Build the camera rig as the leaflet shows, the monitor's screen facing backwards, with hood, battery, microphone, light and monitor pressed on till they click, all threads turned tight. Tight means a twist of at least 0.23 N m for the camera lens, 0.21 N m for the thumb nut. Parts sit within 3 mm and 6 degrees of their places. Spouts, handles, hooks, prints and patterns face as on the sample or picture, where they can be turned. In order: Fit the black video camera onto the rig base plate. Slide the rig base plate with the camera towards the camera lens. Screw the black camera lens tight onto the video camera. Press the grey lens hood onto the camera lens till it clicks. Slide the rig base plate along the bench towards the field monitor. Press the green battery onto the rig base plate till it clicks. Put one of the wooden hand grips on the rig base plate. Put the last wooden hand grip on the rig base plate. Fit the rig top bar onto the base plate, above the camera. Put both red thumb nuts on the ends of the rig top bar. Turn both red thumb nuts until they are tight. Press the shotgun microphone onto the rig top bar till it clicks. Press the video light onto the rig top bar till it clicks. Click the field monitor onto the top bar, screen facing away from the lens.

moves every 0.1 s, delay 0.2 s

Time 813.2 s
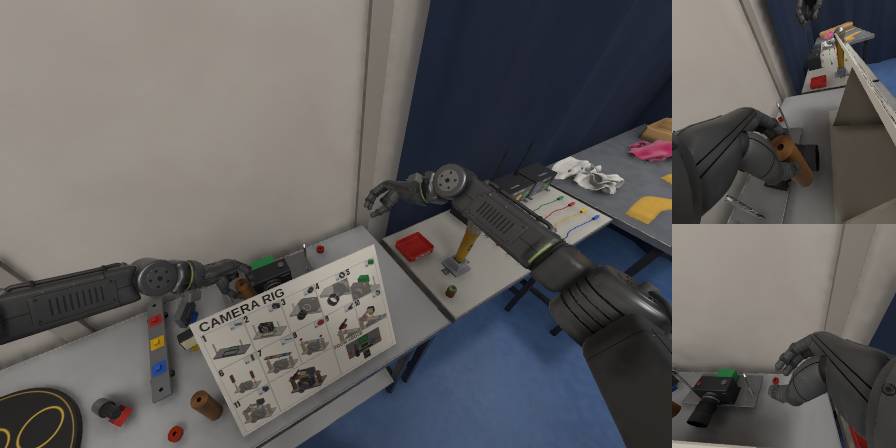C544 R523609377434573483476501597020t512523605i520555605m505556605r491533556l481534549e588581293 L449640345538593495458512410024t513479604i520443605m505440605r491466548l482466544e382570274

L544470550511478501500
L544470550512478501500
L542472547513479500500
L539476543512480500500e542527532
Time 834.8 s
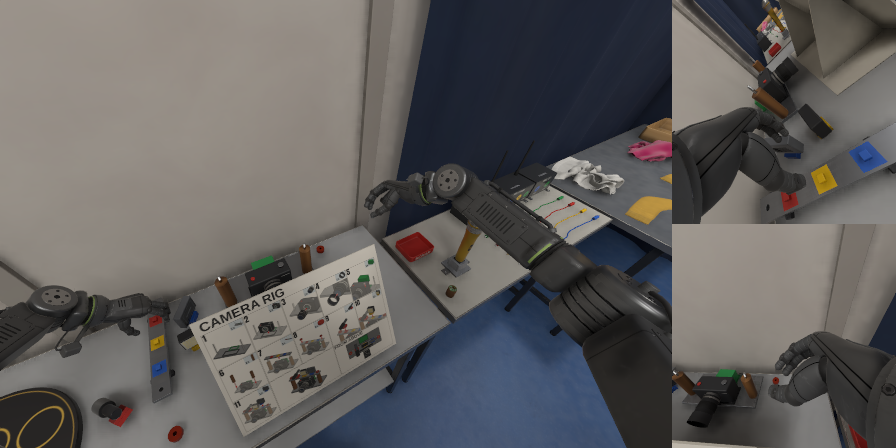C544 R523609377434573483476501597020t512523605i520555605m505556605r491533556l481534549e588581293 L384665327499600505416502446054t512494604i520427605m505427605r492466555l482467549e380587252

L498509496
L500504498500501501500
hold
hold
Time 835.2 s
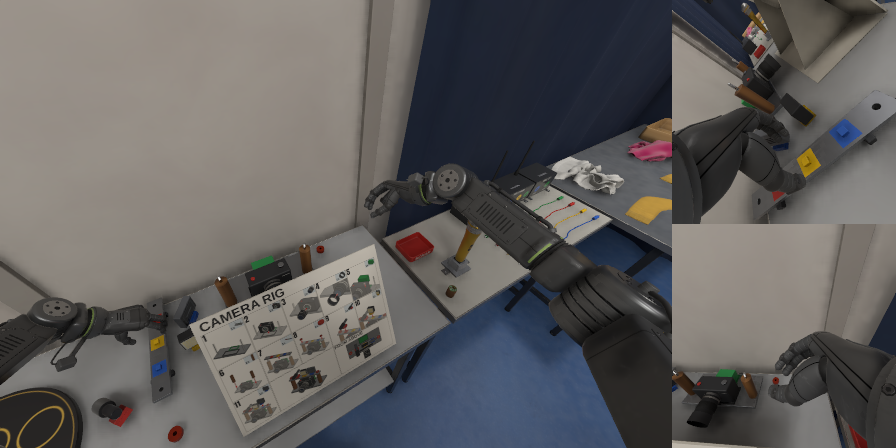C544 R523609377434573483476501597020t512523605i520555605m505556605r491533556l481534549e588581293 L382670325496600507413500451054t512494604i520427605m505427605r492466555l482467549e382589252

hold
L501508499
L500517500501501500500
L500526500
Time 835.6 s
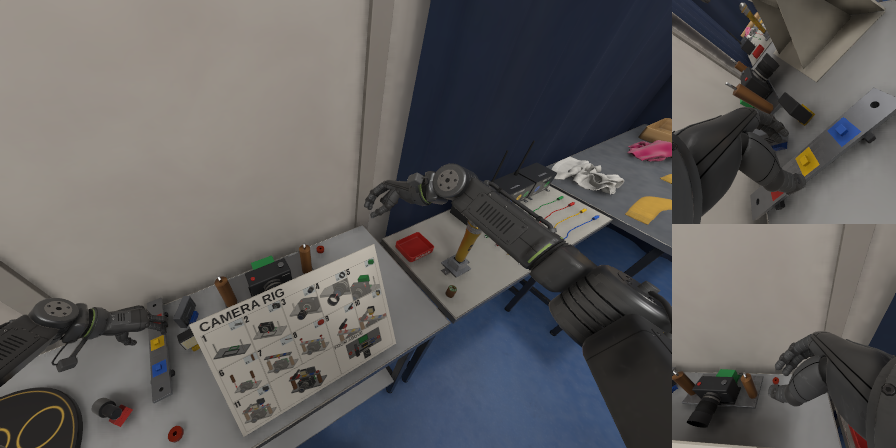C544 R523609377434573483476501597020t512523605i520555605m505556605r491533556l481534549e588581293 L382671325496600507413500451054t512494604i520427605m505427605r492466555l482467549e382590252

L501528501t500496500i500503500m500503500
L501527501t500495500i500505500m500505500
L502522500t500498500i500501500m500501500
L502514499t501493500i500503500m500503500l501500500
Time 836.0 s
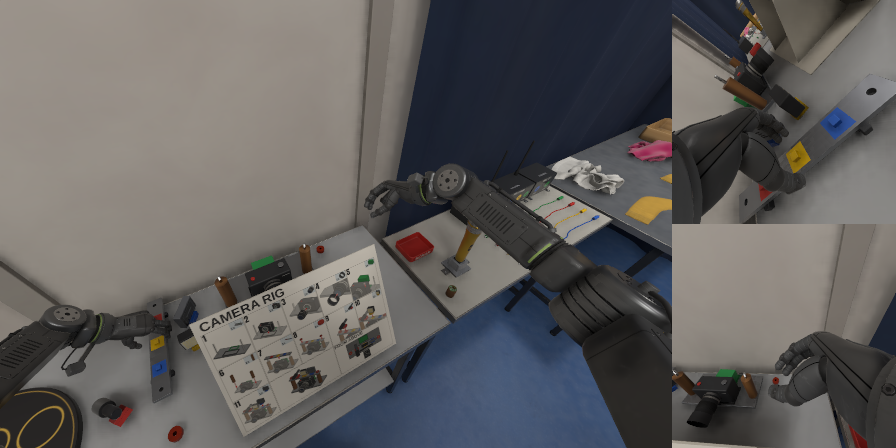C544 R523609377434573483476501597020t512523605i520555605m505556605r491533556l481534549e588581293 L382681326496600508412501452048t512491604i520430605m505430605r492466555l482467549e387597256

Lt500499500l501500501
Lt500495500i500504500m500504499l501500500
Lt500499500i500502500m500502500
Lt500496500i500505500m500505500
